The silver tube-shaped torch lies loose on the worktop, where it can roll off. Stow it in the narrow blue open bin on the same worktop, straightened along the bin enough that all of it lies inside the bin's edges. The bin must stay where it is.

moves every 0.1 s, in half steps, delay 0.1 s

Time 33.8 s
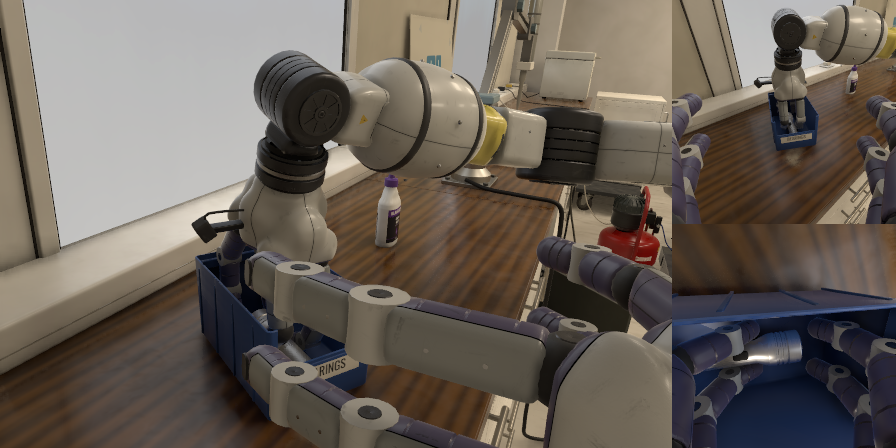C520 R479598410486597520446475581061t529457734i529543734m471543734r471457734e590539452 L519542324456513589590509543202t529617735i529383734m471383734r471617734e579630190

R503498494r500499500
R503496494r500501500
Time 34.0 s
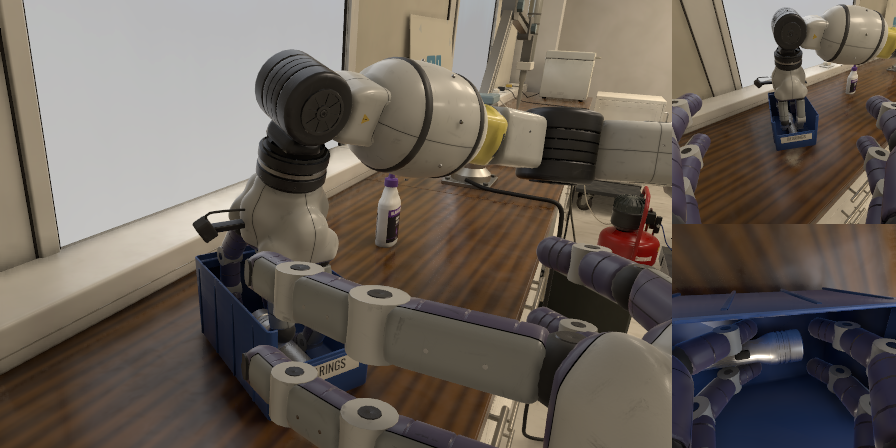C520 R479598409485597520446475580064t530454735i529544734m471544734r471455734e590539452 L519542324456513589590509543202t529617735i529383734m471383734r471617734e579630190

R503488494t500500501
R504476495t500503500
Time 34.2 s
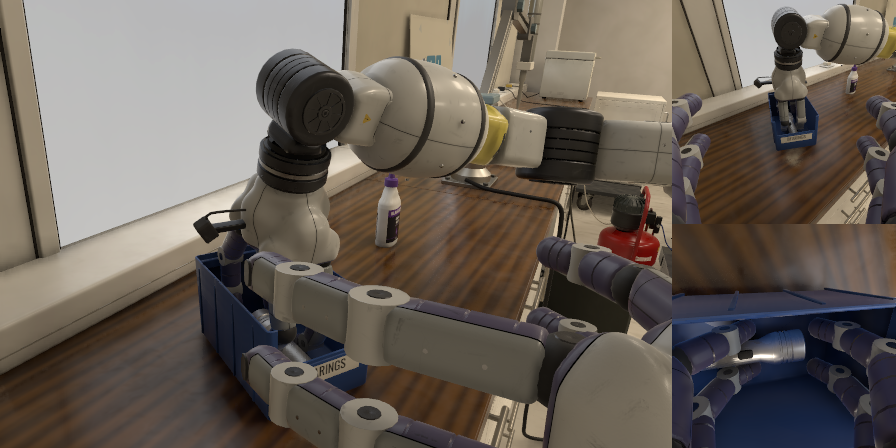C520 R480598408485597520446475580066t529452735i529544734m471544734r471455735e590538452 L519542324456513589590509543202t529617735i529383734m471383734r471617734e579630190

R504456495t500504499
R503438496t500503499
